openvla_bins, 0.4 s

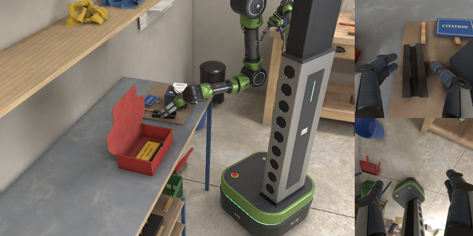R 640 -538 2408, 2 81 59, 100 -7 5, 126, tips 0 -75 146, 12 74 147, -12 74 147. L -66 -37 1833, -74 48 48, 30 -40 87, 68, tips 0 43 145, 12 -42 146, -12 -42 146. Base. Camera 1026, -2 -83 -55

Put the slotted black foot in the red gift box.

128 128 128 128 128 128 255 128 128 128 128 128 128 128 128 128 128 132 131 128 128 128 138 128 128 128 128 128 128 128 128 128 128 128 128
